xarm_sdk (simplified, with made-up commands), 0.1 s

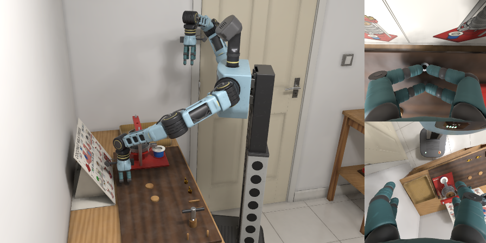R 281 -131 526, 0 0 -100, 0 100 0, 112, tips 19 -66 131, 19 66 131, -19 66 131, -19 -66 131. L 545 305 8, 0 1 -100, 35 -94 -1, 5, tips 19 9 110, 19 -11 110, -19 -7 108, -19 7 108. Base. Camera 87 1698 967, 11 -91 -40, -99 -13 1
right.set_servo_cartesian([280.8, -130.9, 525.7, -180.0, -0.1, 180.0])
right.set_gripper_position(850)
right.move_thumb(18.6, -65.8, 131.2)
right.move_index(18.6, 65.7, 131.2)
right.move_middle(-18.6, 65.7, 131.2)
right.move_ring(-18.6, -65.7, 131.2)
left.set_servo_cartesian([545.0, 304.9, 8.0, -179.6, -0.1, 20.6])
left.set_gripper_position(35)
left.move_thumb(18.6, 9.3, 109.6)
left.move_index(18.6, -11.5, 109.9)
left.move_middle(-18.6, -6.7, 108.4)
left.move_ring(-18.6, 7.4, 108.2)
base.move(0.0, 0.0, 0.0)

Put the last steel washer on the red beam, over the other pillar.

right.set_servo_cartesian([281.1, -130.7, 525.8, -180.0, -0.1, 180.0])
left.set_servo_cartesian([542.2, 297.9, 50.0, -179.7, -0.1, 20.6])
left.set_gripper_position(0)
left.move_thumb(18.6, 6.4, 108.4)
left.move_index(18.6, -7.2, 107.6)
left.move_middle(-18.6, -6.1, 107.9)
left.move_ring(-18.6, 6.6, 108.0)
